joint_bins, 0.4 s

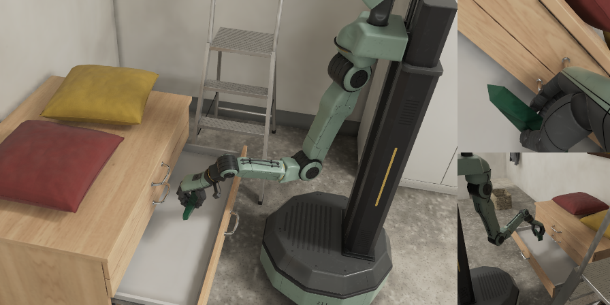R joints -32 8 101 -25 -78 30, 579 222 488, 4 -10 -99, 100 -2 5, 23, tips 20 35 148, 27 76 150, 5 77 149, -16 77 145. Torso joints 318. Camera 249 1474 1756, 12 -78 -61, -98 -20 5

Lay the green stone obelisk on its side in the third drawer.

120 133 71 107 156 140 18 128 128 128 128 128 128 128 128 128 128 128 128 128
